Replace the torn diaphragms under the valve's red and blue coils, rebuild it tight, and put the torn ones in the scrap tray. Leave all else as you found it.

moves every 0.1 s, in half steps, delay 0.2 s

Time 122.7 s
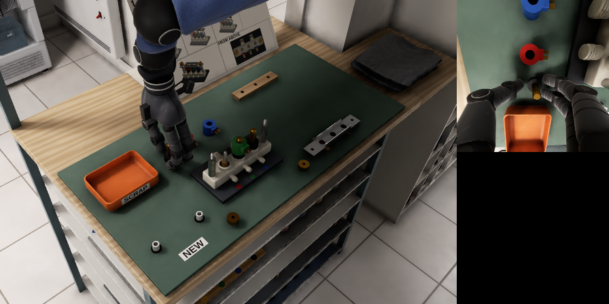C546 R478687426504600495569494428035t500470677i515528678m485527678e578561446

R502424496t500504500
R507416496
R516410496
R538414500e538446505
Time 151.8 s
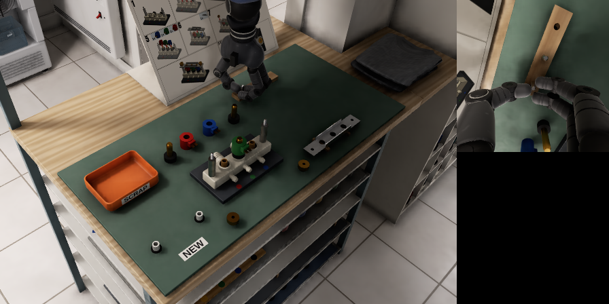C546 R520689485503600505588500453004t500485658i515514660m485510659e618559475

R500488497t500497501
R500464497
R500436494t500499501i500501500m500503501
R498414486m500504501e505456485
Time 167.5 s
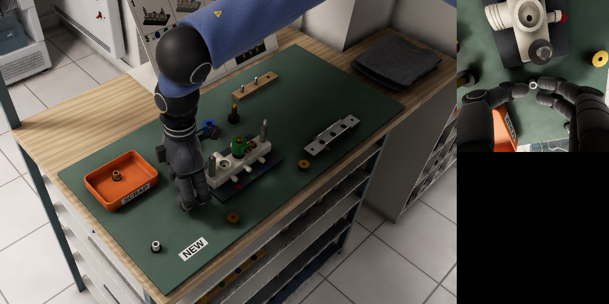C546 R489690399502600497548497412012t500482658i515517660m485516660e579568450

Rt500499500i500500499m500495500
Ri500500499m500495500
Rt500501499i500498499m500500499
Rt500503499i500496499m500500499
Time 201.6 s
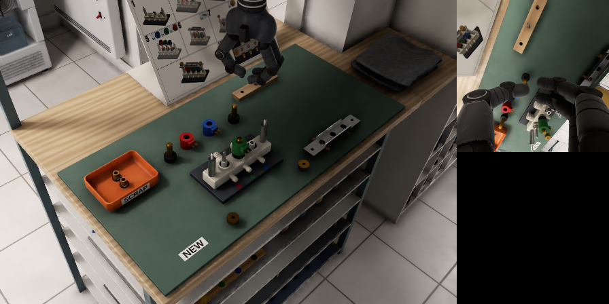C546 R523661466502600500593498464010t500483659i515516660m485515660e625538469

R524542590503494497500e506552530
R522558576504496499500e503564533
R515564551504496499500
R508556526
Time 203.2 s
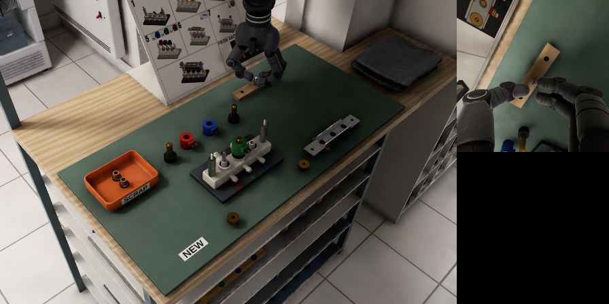C546 R529686493504600503595497470010t500483659i515516660m485515660e627557478

hold
hold
hold
Rt500505501i500495500m500495500
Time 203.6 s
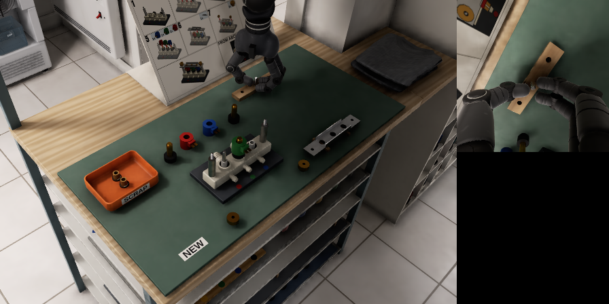C546 R529689493504600503595497470010t500483658i515516660m485515660e627562480

hold
Rt500504500i500495500m500495499
Rt500504500i500495500m500500499
Rt500500499i500499499m500497498
Rt500501498i500499498m500496497
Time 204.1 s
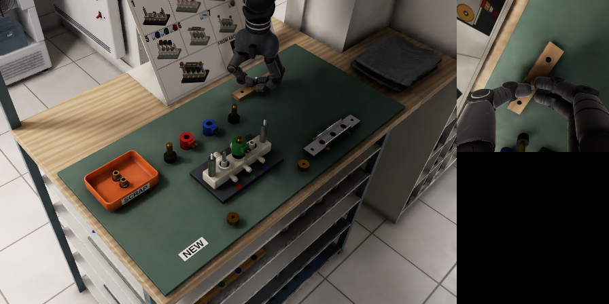C546 R529689493504600503595497470003t500487659i515512660m485514661e627562480

Rt500503497i500497497m500494497
hold
Ri500497499
R499492499
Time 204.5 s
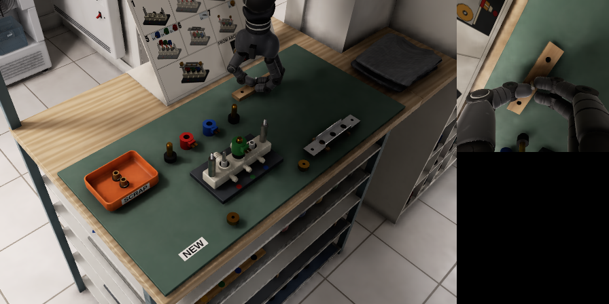C546 R529689493504600503595497470002t500488658i515511659m485513660e627562480

R499484499m500495498
R499472499
R500458497m500497499
R502440493i500496499
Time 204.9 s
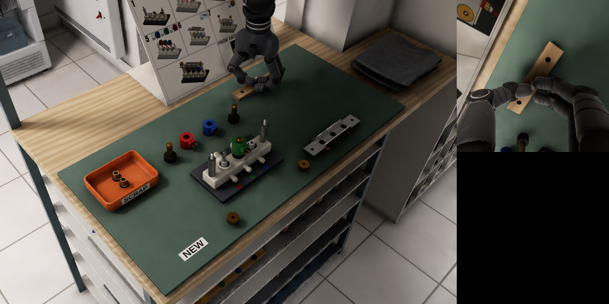C546 R529689493504600503595497470001t500488658i515511660m485512660e628561480

R500418486
R498404469t500504498i500496498
R496404446e502450479
R494418423i500495498e496454479
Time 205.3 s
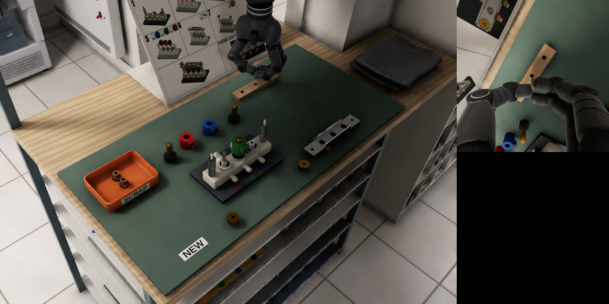C546 R529677492503600503595498470000t500488658i515511660m485508658e630555479

R492436406e492464480
R492458395m500499500e485478484
R491476388e478470477
R491486385e473460468
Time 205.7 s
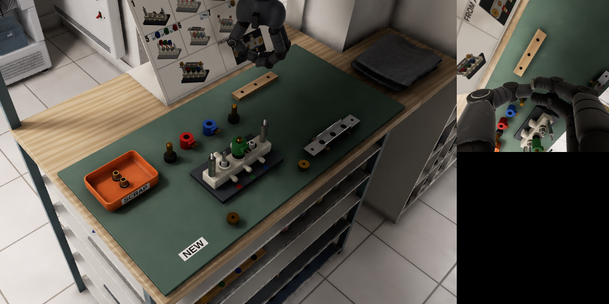C546 R528660478503600503595498470000t500488658i515511660m485507658e631545475

R491494382e470472471
R494500382e468492481
R494502385e467500485
R492504392
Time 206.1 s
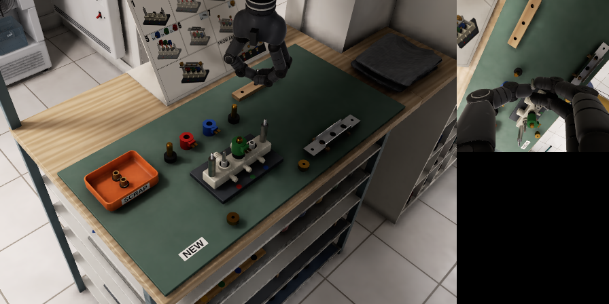C546 R526657454504600504595498470000t500488658i515511660m485507658e626537469

R492508401
R494514423
R497520453
R501520480
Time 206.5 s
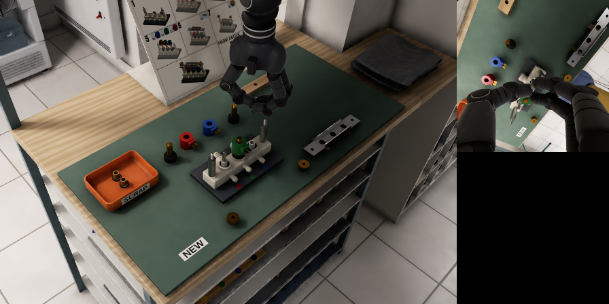C546 R525658434504600503595497470000t500488658i515511660m485507658e619537465

hold
R500500497
hold
hold
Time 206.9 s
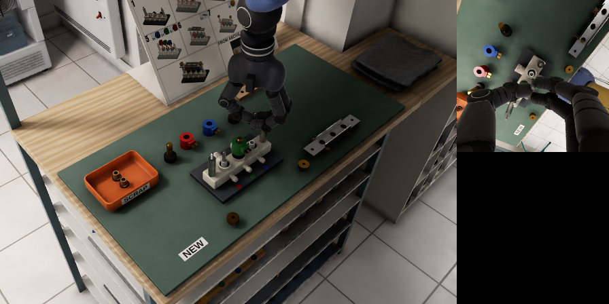C546 R525662426504600503595497470000t500488658i515511660m485507658e616539464

hold
R499510499491500505500
R499524499487500509500
R501542501488500508500e519542532
R500550497
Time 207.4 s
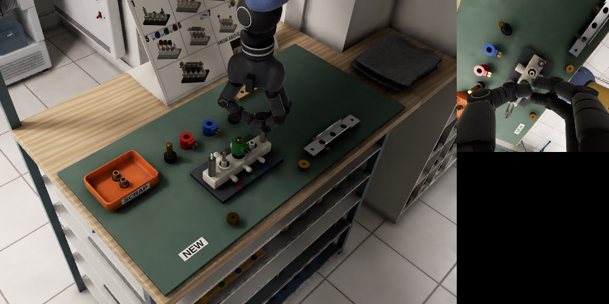C546 R524663426503600500595498470000t500488658i515511660m485507658e617540466

R500544494
R502532496
R503514497t500504499i500494497
R501502499
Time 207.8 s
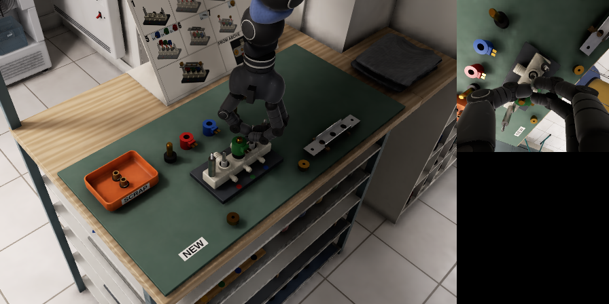C546 R524672426499600495596499470000t500488658i515511660m485507658e619547470

hold
hold
R499498496
R499500496
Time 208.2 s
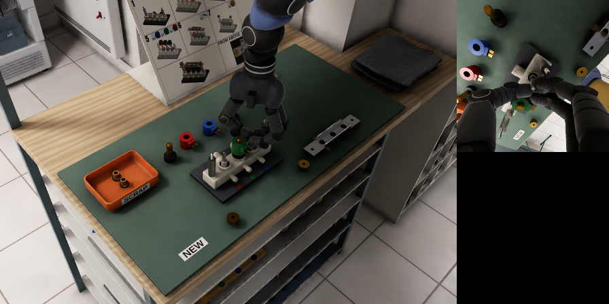C546 R524675426499600495596499470000t500489658i515510660m485507658e619549471

R502506496
R502510496
R500508497
hold
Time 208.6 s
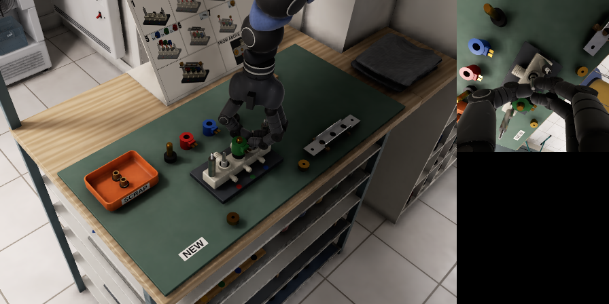C546 R524675426499600495596499470000t500489658i515510660m485507658e618549471

hold
hold
hold
hold
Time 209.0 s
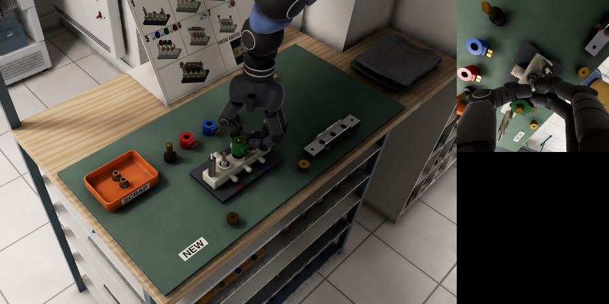C546 R524676426499600495595499470000t500490658i515510659m485507658e618550471

R500490497
R500476497
R500458497
R502442496e513468491
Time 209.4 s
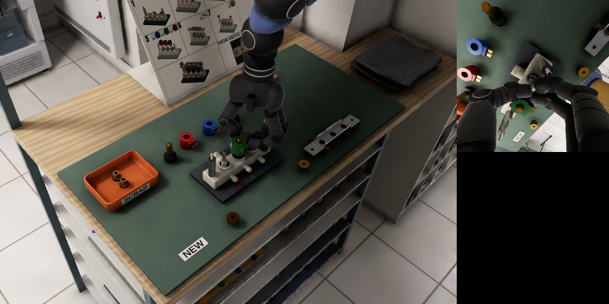C546 R524676426499600495595499470000t500490658i515510659m485507658e618550471

R502434496
R500436497
R500454497
R499474499
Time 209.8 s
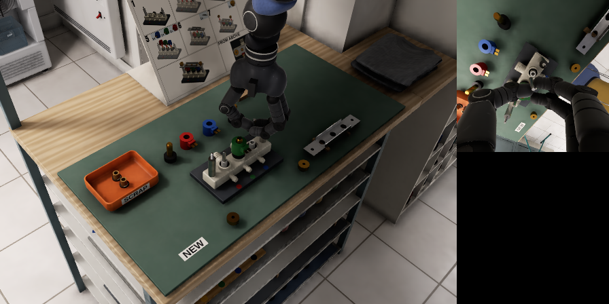C546 R524666426499600495596500470000t500490658i515510659m485507658e621543469

R500502497
R500520497
R500520497
hold
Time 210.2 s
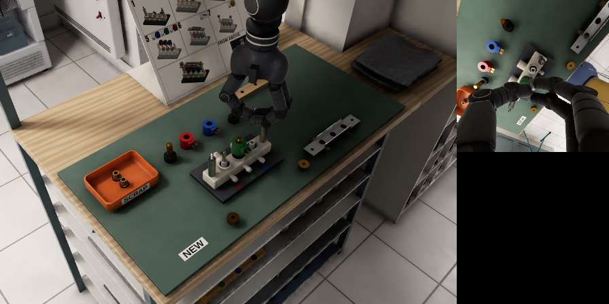C546 R524659426499600495596500470000t500490658i515510659m485507658e622541469

hold
hold
R501510499507500504500
R500524500511502506500
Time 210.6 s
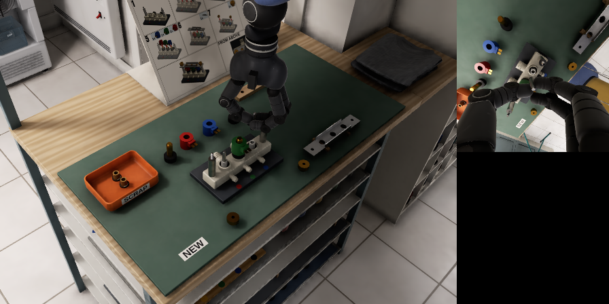C546 R524663426499600495596499470000t500490658i515510659m485507658e621542469

R501542499e487518504
R500552497503500503500
R500548497
R501532499
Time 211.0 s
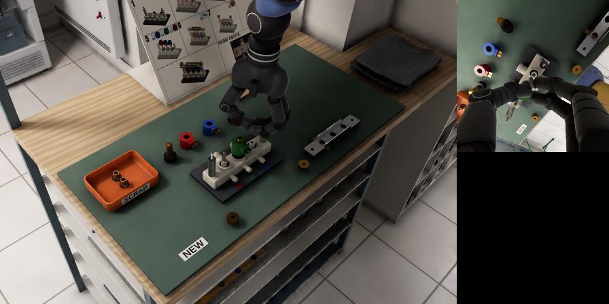C546 R524666426497600500595503470000t500490658i515510659m485506658e620544469

R502514496
hold
hold
hold
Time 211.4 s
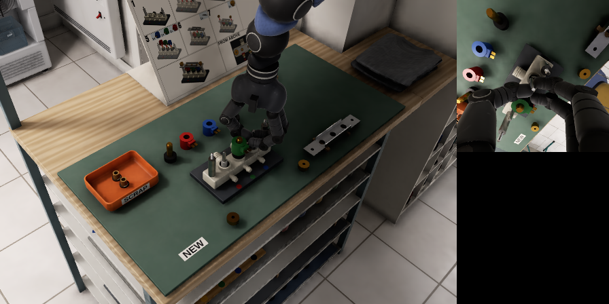C546 R524676426496600500595504470000t500490658i515510659m485506658e618548471

R497498500
R497500500
R499506499
R500510497
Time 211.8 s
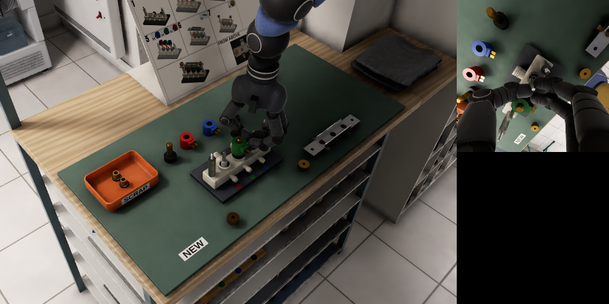C546 R524676426496600500595504470000t500490658i515510659m485506658e618548471

R500508497
Rt500503498i500498500m500499500
hold
Rm500498500
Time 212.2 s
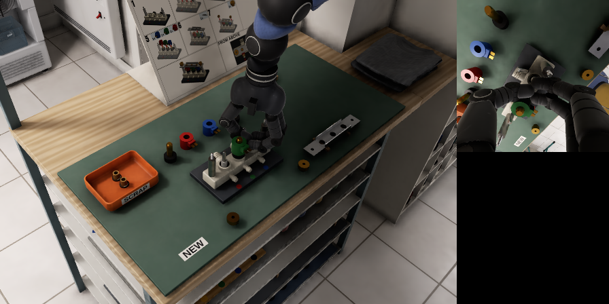C546 R524678426496600500595504470000t500491657i515506658m485507658e618550471

Rt500502499
R500484497i500498500
R500462497
R500438497e513468491
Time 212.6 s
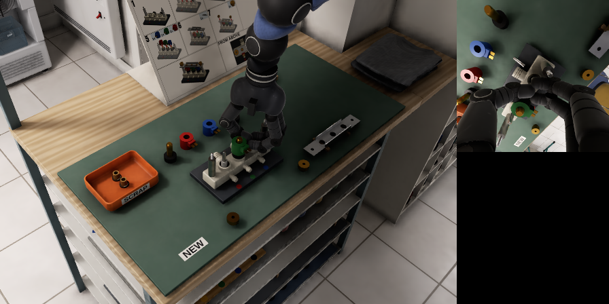C546 R524678426496600500595504470000t500492657i515506658m485506658e618550471

R500426497t500503499e515458486
R500434500501514499500t500502499i500499500
R497456506500536497500t500497501i500504501m500504501
R493478510497564497500t500492501i500509501m500509501
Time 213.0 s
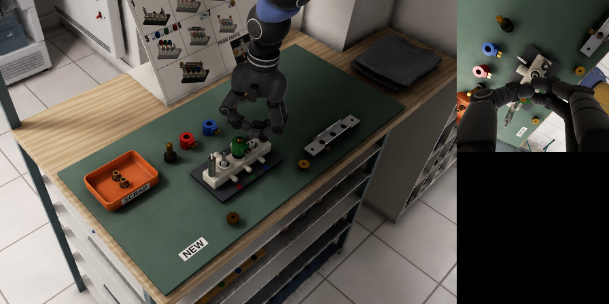C546 R524667426495600500595504470000t500492657i515505659m485506658e621543469

R491488517497588497500t500490501i500510501m500510501e496520507
R491492520499602499500i500508501e495524510
R491494517499606499500e498526513
R491494517497606500500e497530514
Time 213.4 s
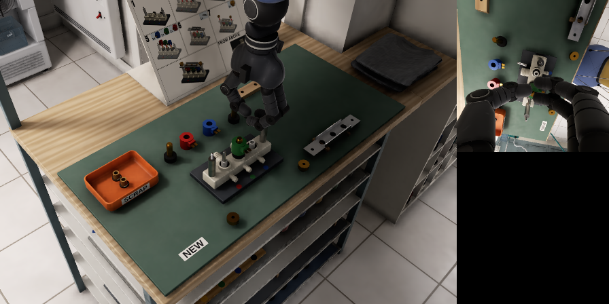C546 R523661429497600500574502433004t500486658i515512660m485513659e621543469

R491496517497604500500e500532514
R491498520497606500500e500532514
R490500518499606501500e501534516
R490502518500604503500e501534516
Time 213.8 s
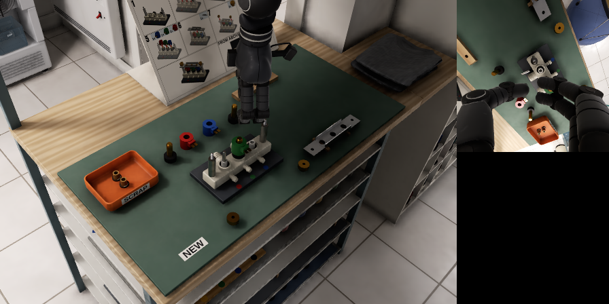C546 R521660433498600500506500400012t500482658i515517660m485516660e621548472

R491506517498604504500e502534514
R492508518498604504500e502532514
R492518518500600503500e497508503
R491530514500592503500e491478487
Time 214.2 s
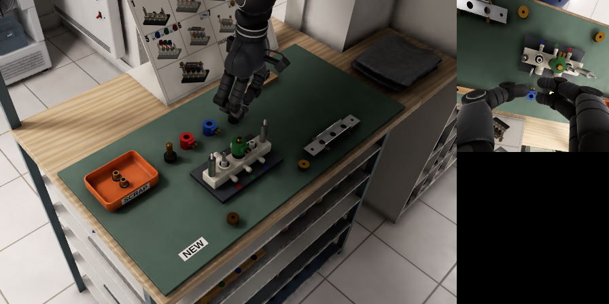C546 R518661437497600500443498418012t500482658i515517660m485516660e621554475

R494540508500566503500e489486488
R498548504501534501500e490516501
R500554500501512501500e490536510
R501556499e491538511
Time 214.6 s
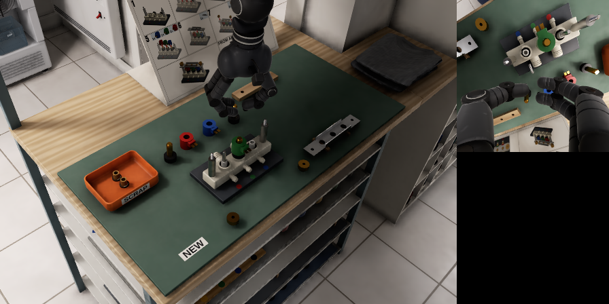C546 R517668441496600502403496478012t500482658i515517660m485516660e620553474

R500550497e491534508
R500544497e493530507
R499528496
R500510497
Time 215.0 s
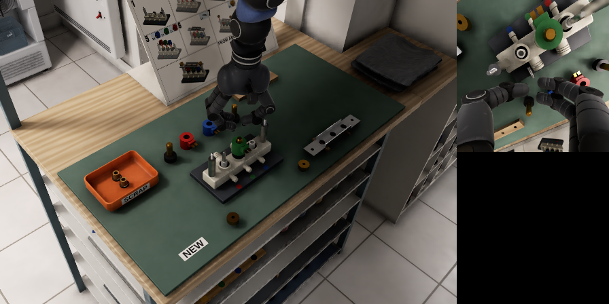C546 R517678442496600503401496484012t500482658i515517660m485516660e618559475

hold
hold
R500500497t500501500i500499499m500499500
R501508499500496500500
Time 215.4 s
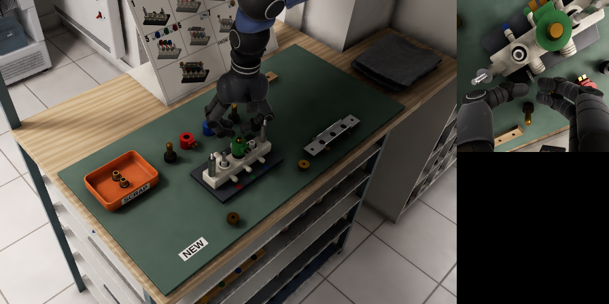C546 R516683442495600503402496483012t500482658i515517660m485516660e617561475

R500520500500494500500i500499500
R500526500500494500500
R499528499
R500516497
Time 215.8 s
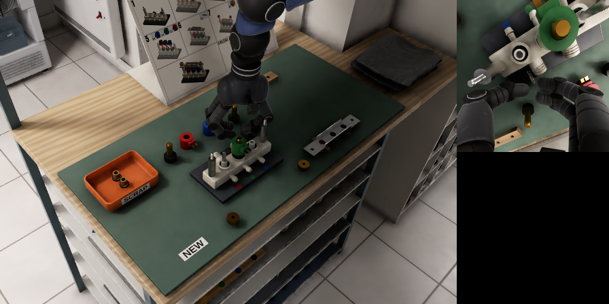C546 R517686442495600503402496481010t500483658i515516660m485515660e617563476

hold
Rt500500501
hold
hold
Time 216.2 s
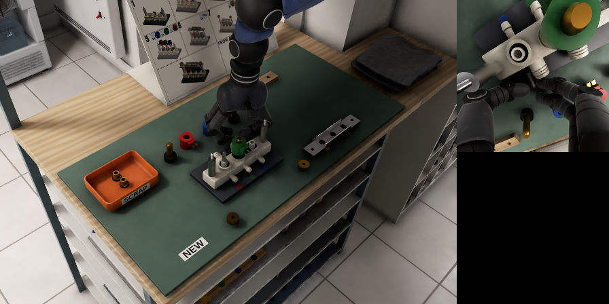C546 R516689442495600502402496480010t500483658i515516660m485515660e616565476

R500500497
R500498497t500503501i500496500m500496500
Rt500504500i500495500
Rt500504500i500495500m500495500
Rt500504500i500495500m500495500
Ri500495500m500495500
Rt500503500
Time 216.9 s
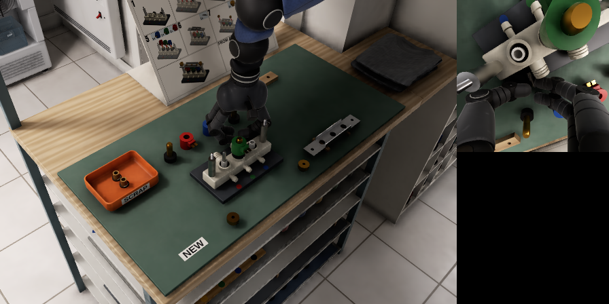C546 R516689442495600503402496480002t500486658i515511660m485512660e616565476

R502498496t500499500i500499500m500501500
R502498496t500501499i500499499m500500499
R500490497t500502498m500499499
R500480497i500498499
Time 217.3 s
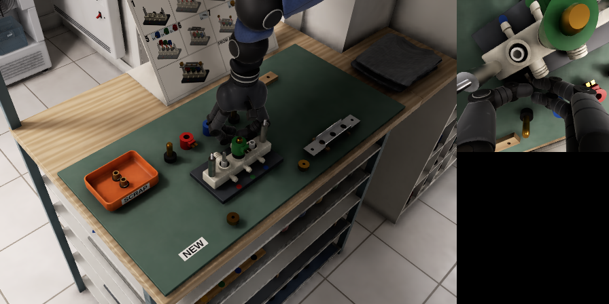C546 R516689442495600502402496480000t500489659i515509660m485507660e616565476

R500472497
R500472497
R500472497e502484496
R500474497
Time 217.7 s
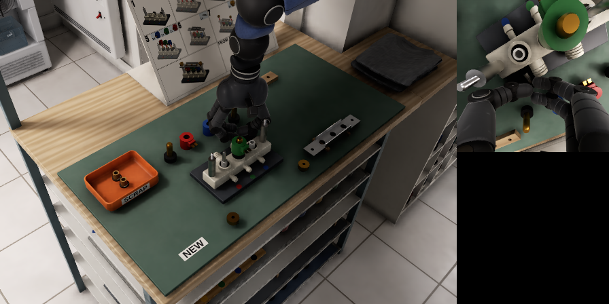C546 R516687442495600503402496480000t500489658i515509660m485507659e617564476

R500482497
hold
hold
R500474497
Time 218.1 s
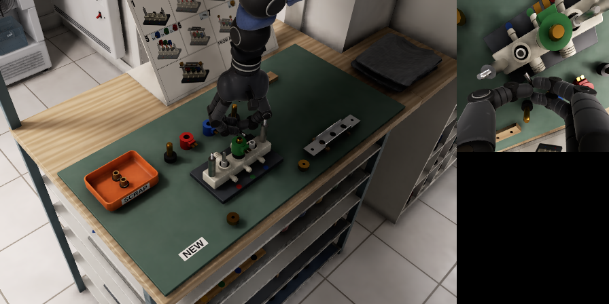C546 R516682442495600503402495480000t500489658i515509660m485507659e617561475

R500448497
R500428497
R500422497e512458489
R500424497e509432475
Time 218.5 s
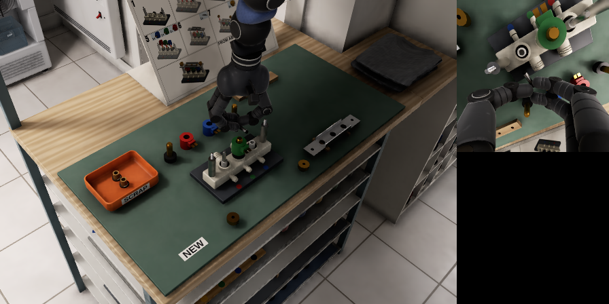C546 R516677442495600503402496480000t500489658i515509660m485507659e619558475

R500430503e511430473
R503456524e516464491
R511484553500498500500e525496509
R516498578500494500500e531508518
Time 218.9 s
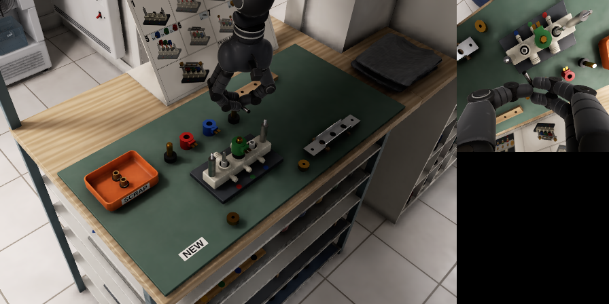C546 R517662442495600503402495480000t500489658i515509660m485507659e622545471

R518498590500494500500e533508518
R518496593500494500500e531510518
R520498594501494499500e528512515
R520496594501494499500e524510513
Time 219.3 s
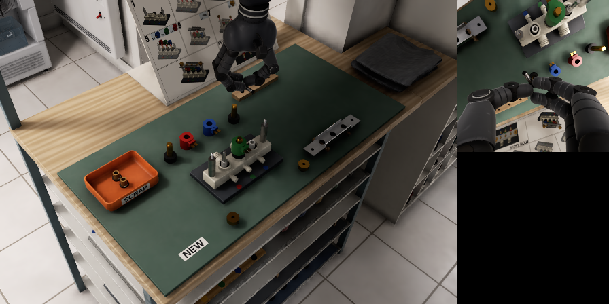C546 R519660458495600502403495477000t500489658i515508660m485507659e628544473

R518498593500494500500e519510512
R517496594501494501500e519514515
R518498593503494500500e516526517
R517496583e509524513
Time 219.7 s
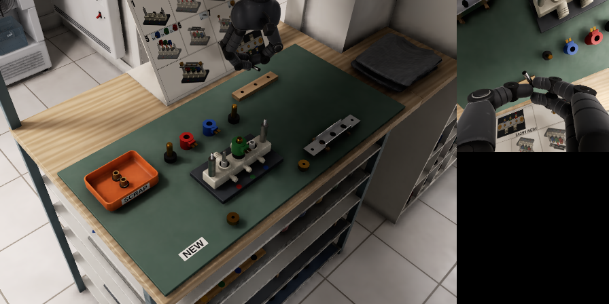C546 R523660478495600501404495472000t500489658i515508660m485507659e634546476

R513498567503496500500e508516509
R507498537507498507500e521510511
R504500510512500513500
R504502496516500517500
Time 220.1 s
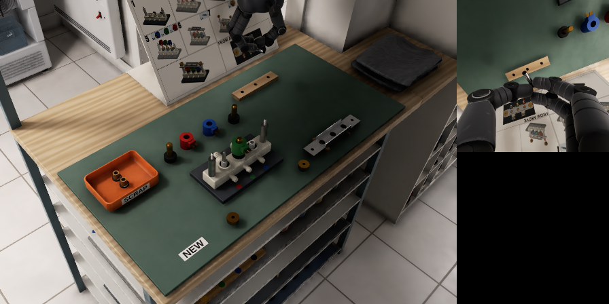C546 R526660496495600502405495469000t500489658i515508660m485507659e637549479

R503504494516500517500
R503506494515500519500
R500506494515500519500
R502504496515500519500
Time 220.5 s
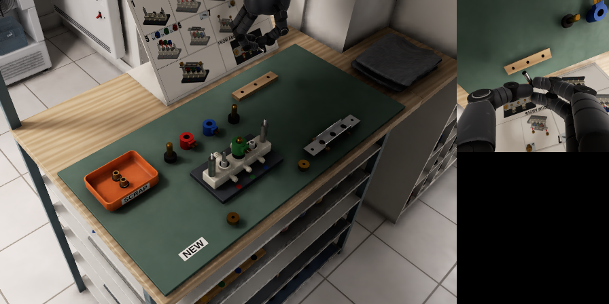C546 R527661498486598510406489468000t500489658i515508660m485507659e647550482

R503504494514500517500
R503504494514500517500e542516513
R503506494512500516500
R502506496512500516500
